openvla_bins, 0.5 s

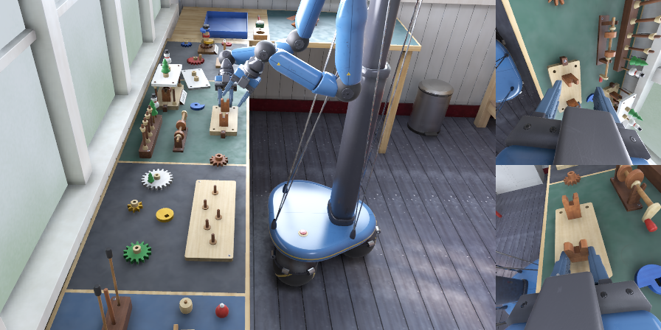R -97 -263 1873, -2 95 -32, -100 -3 -2, 35. L -56 -255 1656, -52 63 57, -82 -56 -12, 60. Base. Camera 1774, 3 -80 -59

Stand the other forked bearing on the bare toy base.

128 119 131 127 128 128 136 89 143 133 139 126 121 163 128 128 128
